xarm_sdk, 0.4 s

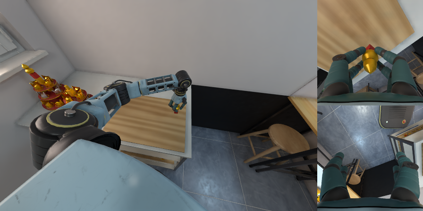R 300 -369 1061, 0 1 -100, 0 100 1, 112, tips 19 -66 131, 19 66 131, -19 66 131, -19 -66 131. L 511 187 855, 1 0 -100, 94 -34 1, 18, tips 19 17 131, 19 -17 131, -19 -17 131, -19 17 130. Base. Head 36 52. Camera 114 42 1396, 50 36 -79, 59 -81 0
right.set_servo_cartesian([299.9, -369.3, 1060.9, 179.7, 0.2, 180.0])
right.set_gripper_position(850)
right.move_thumb(18.6, -65.9, 131.1)
right.move_index(18.6, 65.8, 131.2)
right.move_middle(-18.6, 65.8, 131.2)
right.move_ring(-18.6, -65.8, 131.2)
left.set_servo_cartesian([511.5, 187.1, 855.0, 179.5, -0.1, 69.8])
left.set_gripper_position(137)
left.move_thumb(18.6, 17.2, 130.6)
left.move_index(18.6, -17.0, 130.5)
left.move_middle(-18.6, -17.3, 130.5)
left.move_ring(-18.6, 17.5, 130.5)
base.move(0.0, 0.0, 0.0)
head.move(35.9, 52.0)

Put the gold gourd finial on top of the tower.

right.set_servo_cartesian([299.5, -368.4, 1061.4, 179.8, 0.3, 180.0])
right.move_thumb(18.6, -65.8, 131.2)
right.move_index(18.6, 65.7, 131.2)
right.move_middle(-18.6, 65.7, 131.2)
right.move_ring(-18.6, -65.7, 131.2)
left.set_servo_cartesian([455.1, 278.7, 901.7, 179.9, -0.1, 69.9])
left.set_gripper_position(24)
left.move_thumb(18.5, 15.3, 130.1)
left.move_index(18.6, -13.7, 129.2)
left.move_middle(-18.6, -13.9, 129.3)
left.move_ring(-18.6, 14.0, 129.2)
base.move(0.0, -0.1, 0.0)
head.move(35.8, 52.0)
